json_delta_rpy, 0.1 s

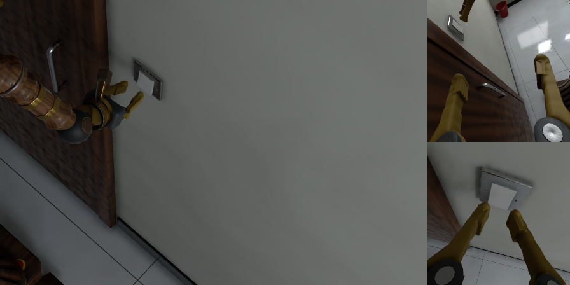R 529 -302 1270, 85 7 -53, 8 -100 0, 28. L 419 50 1322, 5 -87 -49, -98 6 -19, 100. Camera -56 -851 2675, 40 21 -89, 64 -76 11

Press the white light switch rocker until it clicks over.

{"right": {"position": {"x": -10.7, "y": -0.6, "z": 5.2}, "grip": 0.68}}
